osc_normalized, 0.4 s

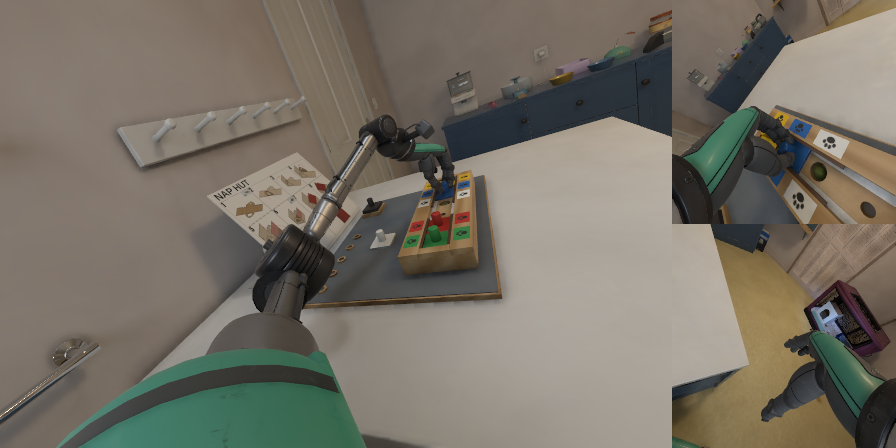R 475 -43 259, 0 0 -100, 100 0 0, 96, tips 15 -12 123, 21 106 124, 4 106 125, -13 107 122, -28 104 102. L 618 659 68, 11 3 -99, -96 -24 -12, 9, tips 15 -33 124, 24 -57 125, 6 -58 126, -10 -43 56, -22 -42 51. Base. Head 72 11. Camera 217 89 291, 20 93 -30, 87 -31 -38

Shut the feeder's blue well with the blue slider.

[0.000, 0.000, 0.000, 0.000, 0.000, 0.000, -1.00, 0.000, 0.000, 0.000, 0.000, 0.000, 0.000, 0.000, 0.000, 0.000, 0.000, 0.000, 0.000, 0.000, 0.000, 0.000, 0.025, 0.025, -0.002, 0.000, 0.000, 0.000, 1.00, 0.000, 0.000, 0.000, 0.000, 0.000, 0.000, 0.000, 0.000, 0.000, 0.000, 0.000, 0.000, 0.000, 0.000, 0.000, 0.000, 0.000, 0.000, 0.000, 0.000]
